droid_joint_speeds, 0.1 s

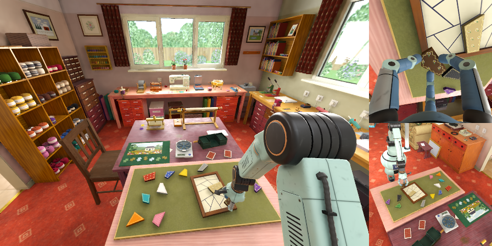R joints 10 33 121 3 13 17, 445 -84 86, 15 -3 -99, 85 -51 15, 39, tips 0 -29 147, 24 13 147, -23 13 147. Torso joints 317. Base. Head -6 30. Camera 59 201 794, 86 -9 -50, -10 -99 0

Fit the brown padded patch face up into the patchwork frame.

[-0.16, -0.03, 0.02, -0.04, -0.02, -0.49, 0.83, 0.000, 0.000, 0.000, 0.000, 0.000, 0.000, 0.000, 0.000, 0.000, 0.000, 0.000, 0.000, 0.00, 0.00, 0.00]
